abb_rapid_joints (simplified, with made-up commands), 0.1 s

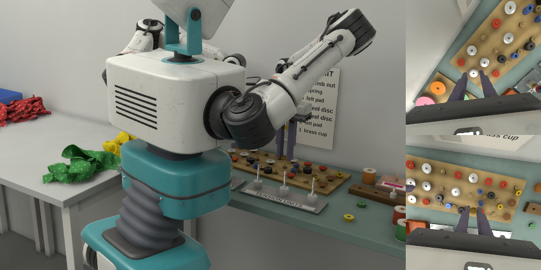R joints 123 10 -124 98 -58 62 -124, 426 -31 70, 1 0 -100, 24 -97 0, 21. L joints 114 43 -117 111 -77 74 -145, 423 190 51, 0 0 -100, -46 -89 0, 37. Torso joints 317. Base. Camera -616 -873 585, 62 72 -33, 76 -65 0
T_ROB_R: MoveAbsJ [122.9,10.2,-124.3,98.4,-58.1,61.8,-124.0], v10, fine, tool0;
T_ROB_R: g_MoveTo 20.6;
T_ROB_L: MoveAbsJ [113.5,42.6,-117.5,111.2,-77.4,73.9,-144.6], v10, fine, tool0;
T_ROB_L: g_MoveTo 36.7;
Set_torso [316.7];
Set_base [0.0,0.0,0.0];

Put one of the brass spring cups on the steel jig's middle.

T_ROB_R: MoveAbsJ [127.7,16.4,-122.9,107.5,-58.2,63.5,-125.7], v400, fine, tool0;
T_ROB_R: g_MoveTo 14.2;
T_ROB_L: MoveAbsJ [113.6,42.6,-117.5,111.3,-77.4,73.9,-144.6], v10, fine, tool0;
Set_base [-0.2,0.0,0.0];
